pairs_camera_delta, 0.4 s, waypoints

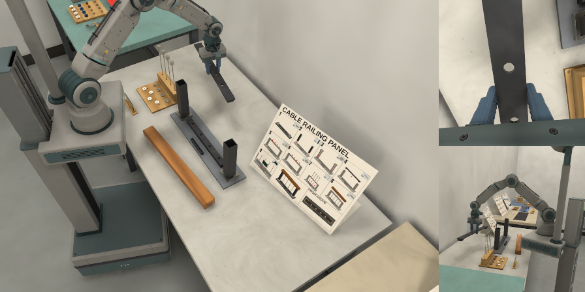R -29 -346 1643, 0 63 77, -93 28 -23, 38. Base. Camera 1220, 0 -63 -77

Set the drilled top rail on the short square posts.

position x=-14 y=+71 z=-154 rotation rx=-0.1 ry=-3.8 rz=-4.4 grip=-13
